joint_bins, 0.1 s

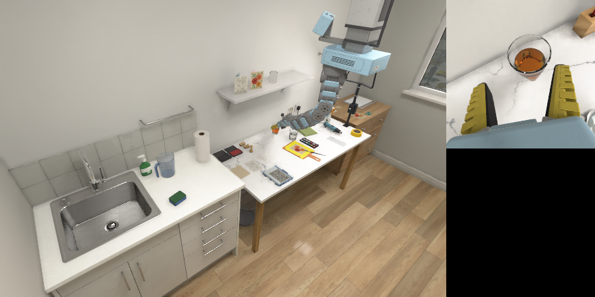R joints 61 -2 -24 18 -16 -12 126, 653 -177 108, 68 -22 -70, -27 -96 4, 92. Torso joints 473. Base. Camera -748 1518 1361, 66 -49 -58, -60 -80 0

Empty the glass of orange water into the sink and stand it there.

130 129 132 128 142 127 122 255 128 128 128 128
